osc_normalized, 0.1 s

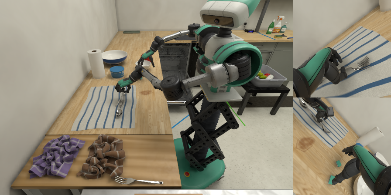R 422 -322 1041, -1 0 -100, 96 27 -1, 96, tips 15 -12 123, 21 106 124, 4 106 125, -13 107 122, -28 104 102. L 592 -61 958, 20 2 -98, -97 -13 -20, 7, tips 17 -31 106, 18 -63 108, 6 -43 74, -10 -40 66, -21 -39 59. Base. Camera 397 856 1557, 2 -82 -57, -100 -2 -1

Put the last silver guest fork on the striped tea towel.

[0.000, 0.000, 0.000, 0.000, 0.000, 0.000, -1.00, 0.000, 0.000, 0.000, 0.000, 0.000, 0.000, 0.000, 0.000, 0.000, 0.000, 0.000, 0.000, 0.000, 0.000, 0.000, -0.042, 0.071, 0.014, -0.013, 0.017, 0.070, 0.86, 0.000, 0.000, 0.000, 0.000, 0.000, 0.000, 0.000, 0.000, 0.000, 0.000, 0.000, 0.000, 0.000, 0.000, 0.000, 0.000, 0.000, 0.000]
